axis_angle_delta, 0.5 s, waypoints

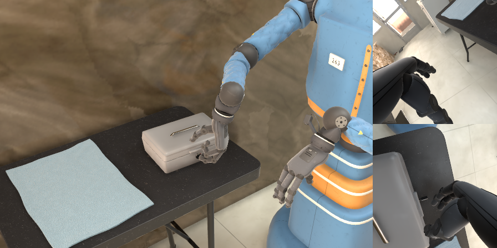R 648 -134 93, 52 -62 -59, -22 57 -79, 45, tips 17 18 123, 26 78 124, 6 79 124, -13 41 66. L 541 172 87, 0 0 -100, -100 0 0, 96, tips 17 13 122, 29 -106 123, 6 -107 125, -18 -107 121. Camera 1315 779 895, -48 -70 -54, -82 57 -1

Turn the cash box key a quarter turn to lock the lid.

right position: -1.9 1.0 -1.2; rotation: -0.24 0.64 0.73 20.0; gripper: 1.5; thumb: 0.0 1.3 -0.2; index: -0.1 -1.1 -0.1; middle: 0.0 -1.1 -0.1; ring: 0.0 0.0 -0.1
left position: 0.0 0.0 0.0; rotation: 0.98 -0.17 0.11 0.1
